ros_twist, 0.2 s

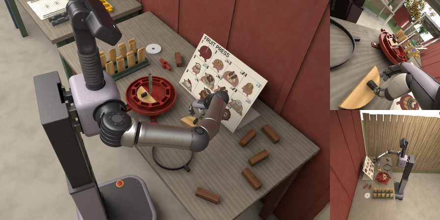R 475 11 77, 0 0 -100, -50 86 0, 27, tips 12 19 105, 19 59 106, 5 59 106, -9 34 55. Base. Camera -8 -820 1245, 23 60 -77, 93 -36 0

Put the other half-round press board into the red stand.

twist: {linear: {x: 0.000, y: -0.001, z: -0.003}, angular: {x: 0.01, y: 0.02, z: 0.01}}
gripper: {position: 0.026}
thumb: {thumb_x: 0.000, thumb_y: 0.000, thumb_z: 0.000}
index: {index_x: 0.000, index_y: 0.000, index_z: 0.000}
middle: {middle_x: 0.000, middle_y: 0.000, middle_z: 0.000}
ring: {ring_x: 0.000, ring_y: 0.000, ring_z: 0.000}
cmd_vel: {linear: {x: 0.000, y: 0.000}, angular: {z: 0.00}}
